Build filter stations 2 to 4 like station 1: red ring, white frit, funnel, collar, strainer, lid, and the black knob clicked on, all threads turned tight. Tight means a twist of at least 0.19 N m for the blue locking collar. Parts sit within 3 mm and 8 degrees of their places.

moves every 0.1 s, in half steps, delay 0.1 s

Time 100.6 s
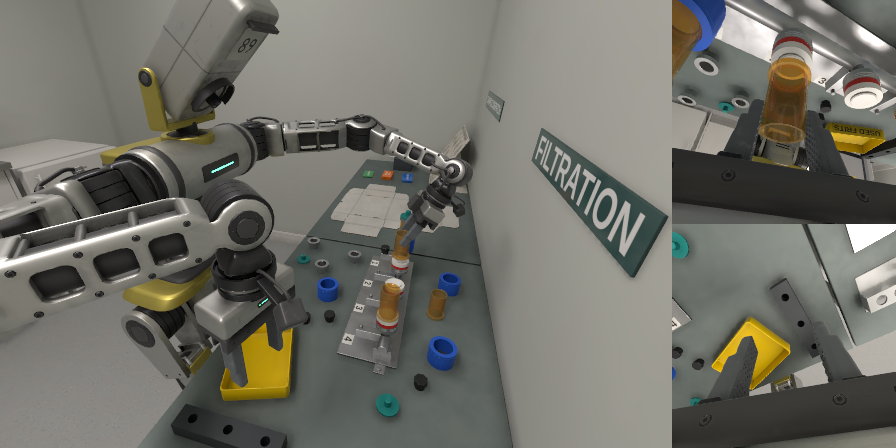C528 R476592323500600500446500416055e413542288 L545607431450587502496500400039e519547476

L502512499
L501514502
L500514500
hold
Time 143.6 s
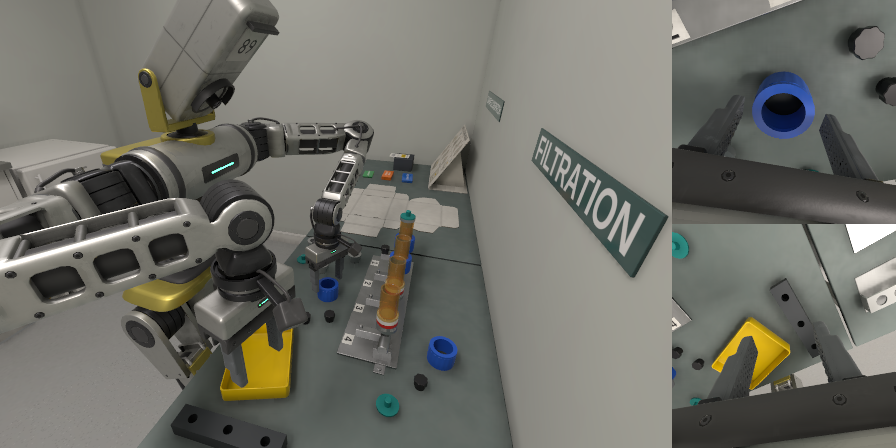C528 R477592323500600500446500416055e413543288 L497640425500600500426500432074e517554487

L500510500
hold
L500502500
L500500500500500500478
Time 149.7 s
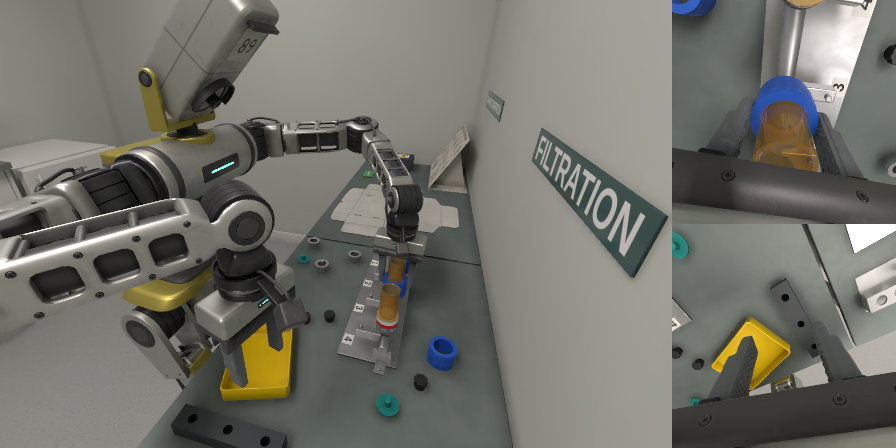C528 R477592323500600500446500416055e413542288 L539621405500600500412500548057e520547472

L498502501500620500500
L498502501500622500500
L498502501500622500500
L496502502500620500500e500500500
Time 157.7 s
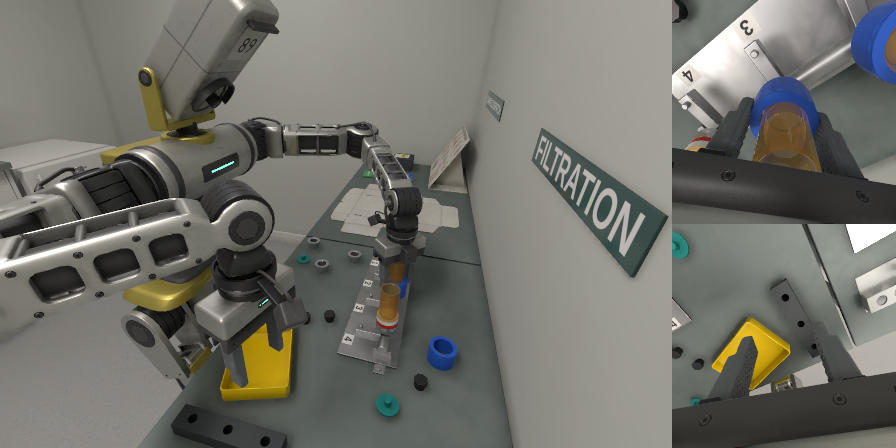C528 R477592323500600500446500416055e413542288 L539623404500600500590500543057e520551472

L498500501500500500509
hold
hold
L500498500500482500500
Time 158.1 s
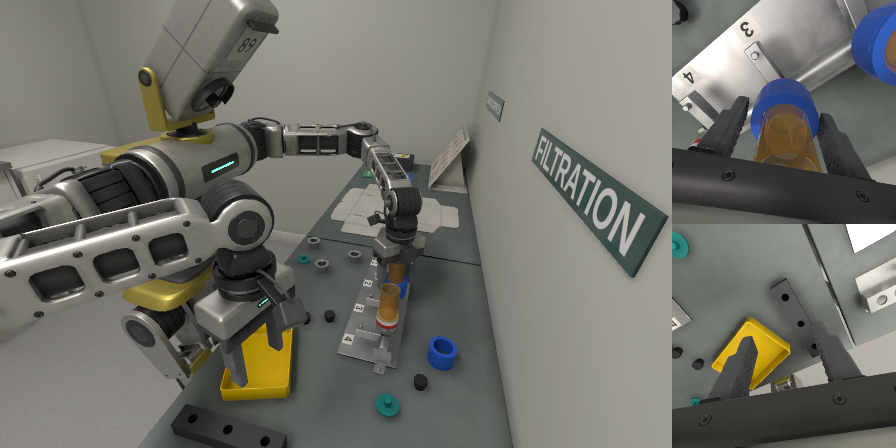C528 R476592323500600500446500416055e413542288 L538623405500600500590500543066e520551472

L500498500500440500500
L500500500498402501500
Re500502500 L500500500498388501500e500494500
L500500500500386500500
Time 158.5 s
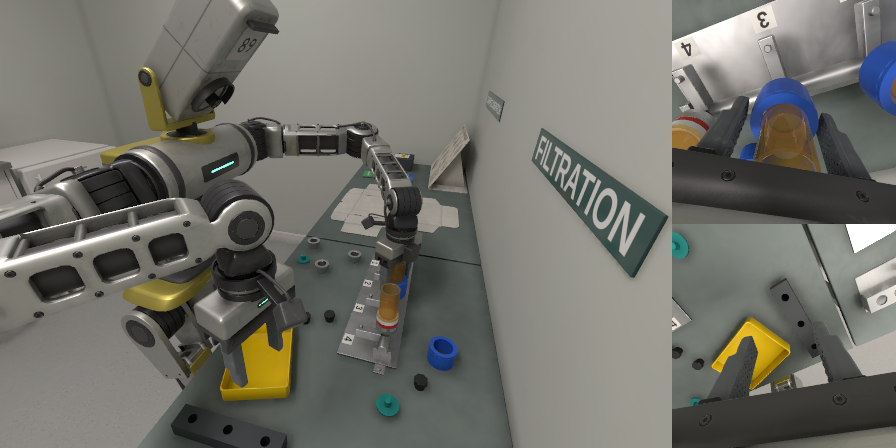C528 R476592323500600500446500416055e413542288 L538623405500600500567500574066e520551473

L502500499500386500500
L500500500500386500500
L500500500500384500500
L500500500500384500500
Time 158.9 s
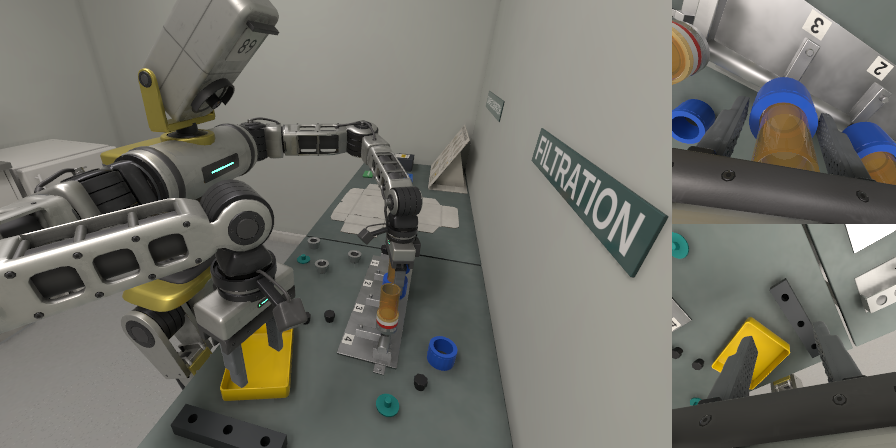C528 R477592323500600500446500416055e413543288 L538623405500600500480500598066e520551472

L500500500500386500500e500490496
L500500500500386500500
L500500500500386500500
L500500500500386500500
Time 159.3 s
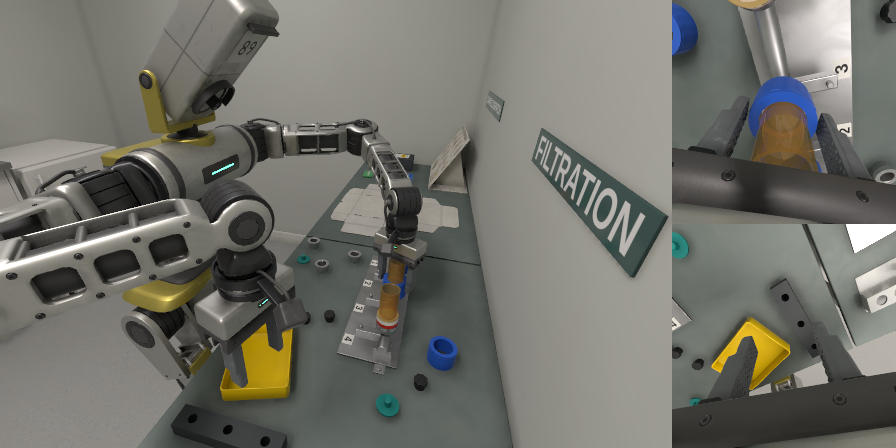C528 R476592323500600500446500416055e413543288 L538623405500600500420500560066e520549472

L500500500500386500500
L500500500500386500500
L500500500500386500500
L500500500500384500500
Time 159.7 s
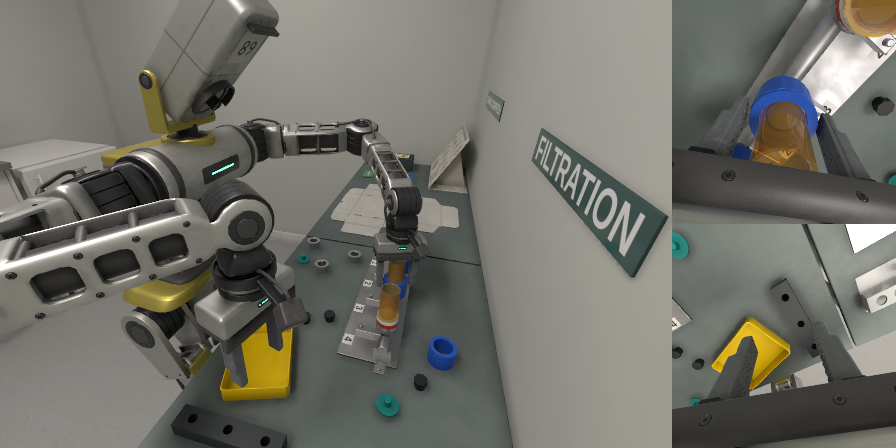C528 R477592323500600500446500416055e413543288 L538623405500600500402500481066e520549472

L500500500500384500500e500488496
L500500500500386500500
L500500500500386500500
L500500500500386500500
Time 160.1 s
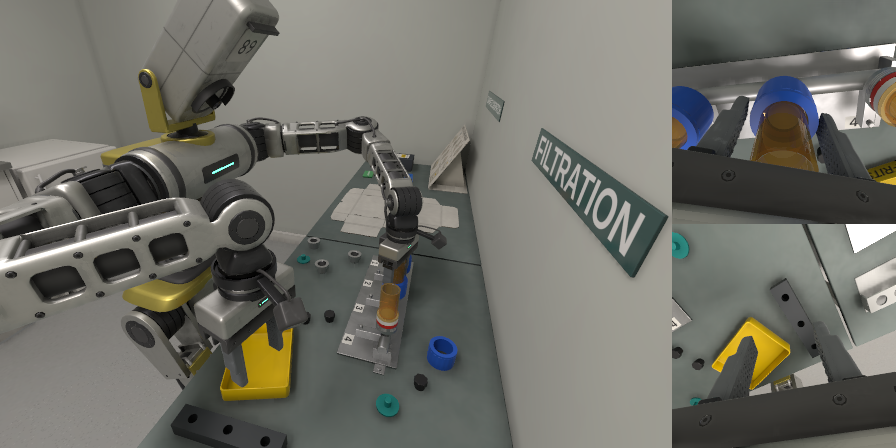C528 R477592323500600500446500416055e413543288 L538623405500600500449500414066e520547471

L500500500500386500500
L500500500500386500500
L500500500500386500500
L500500500500396500500
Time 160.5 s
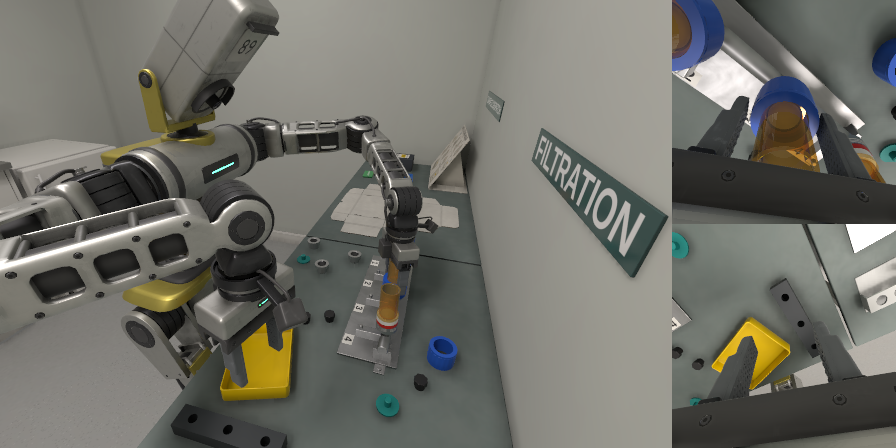C528 R476592323500600500446500416055e413543288 L538623405500600500529500404066e520547471

L500500500500422500500
L500500500500452500486
L500500500501478502500
hold
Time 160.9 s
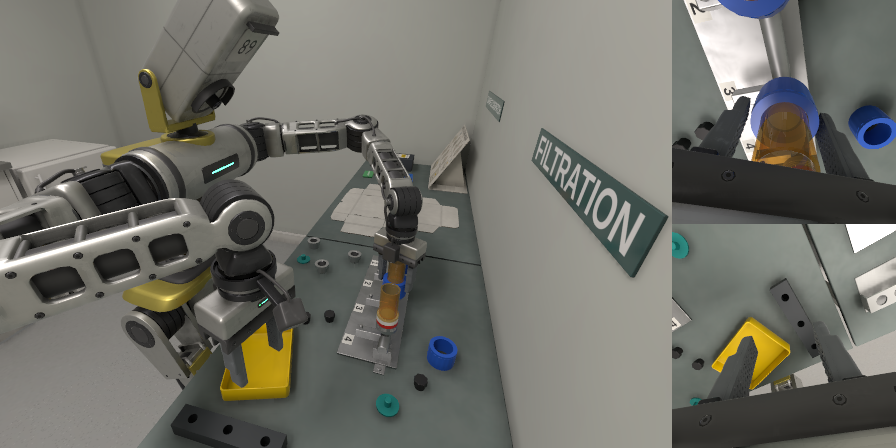C528 R477592323500600500446500416055e413543288 L539623404500600500577499436057e520546471

hold
L498500501501520502500
L498500501500562500500
L498500501500600500500e500498500
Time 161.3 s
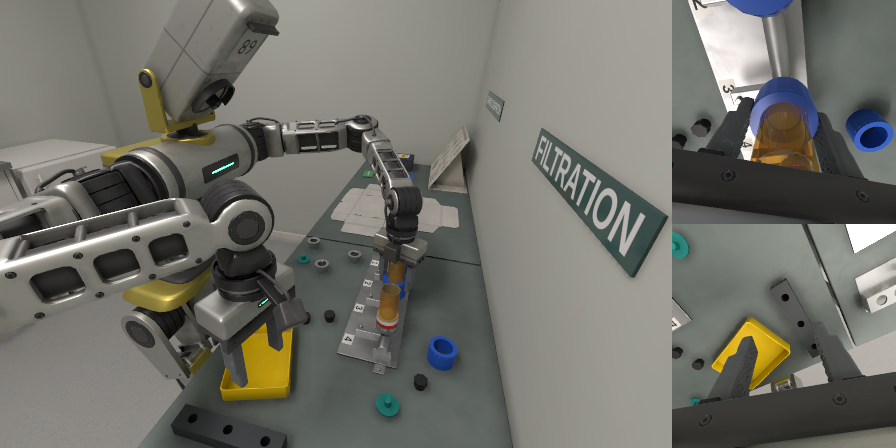C528 R477592323500600500446500416055e413543288 L539623404500600500572500430057e520547471

L498500501502616499500
L498500501502620499500
L498500501500620500500
L498500501500620500500
